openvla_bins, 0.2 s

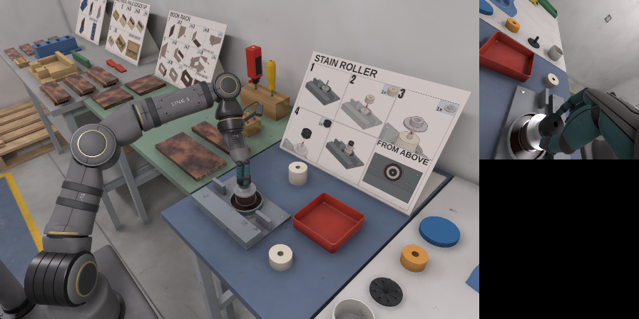R 10 44 828, 9 80 60, 13 58 -80, 26, tips 13 13 105, 13 65 105, 6 37 62. Base. Camera 630, -9 -79 -60

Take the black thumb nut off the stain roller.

128 128 128 130 127 127 56 128 133 128 128 125 128 128 128 128 128 128 128
